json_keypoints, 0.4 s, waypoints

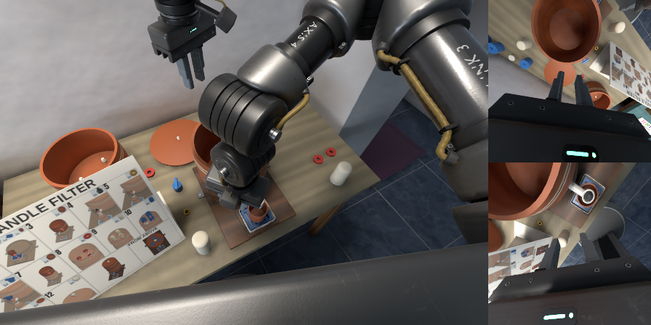R 333 -13 226, 9 10 -99, -46 -88 -13, 39. L 540 40 402, 0 0 -100, -71 70 0, 22. Base. Head -7 57. Camera 119 -9 717, 54 -7 -84, -13 -99 0
{"right": {"points": [322.7, -24.7, 345.5, 346.4, 12.9, 230.2, 319.3, -38.6, 222.8]}, "left": {"points": [539.3, 40.2, 521.6, 524.6, 55.2, 401.6, 554.4, 25.8, 401.6]}, "base": [0.0, 0.0, 0.000], "head": [-0.131, 1.000]}

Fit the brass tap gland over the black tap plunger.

{"right": {"points": [336.3, 48.9, 315.1, 354.3, 101.0, 204.5, 358.1, 43.5, 193.6]}, "left": {"points": [540.2, 40.6, 521.6, 524.9, 55.5, 401.7, 554.7, 26.2, 401.6]}, "base": [0.1, 0.0, 0.000], "head": [-0.121, 1.000]}
